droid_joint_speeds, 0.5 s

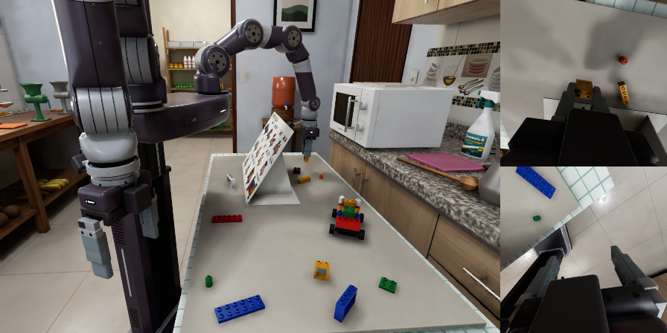R joints 57 32 23 126 -14 -1 -43, 207 -412 986, 0 0 -100, 0 -100 0, 94. L joints 44 56 24 79 -1 21 -22, 366 487 906, 0 1 -100, 38 -93 -1, 31. Torso joints 861. Base. Camera 514 -688 1262, -32 88 -34, 94 34 1

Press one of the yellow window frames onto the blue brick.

[0.00, 0.00, 0.00, 0.00, 0.00, 0.00, 0.00, 0.00, -0.58, -0.20, 0.10, 0.21, -0.03, -0.12, 0.41, 0.77, 0.000, 0.000, 0.000, 0.000]
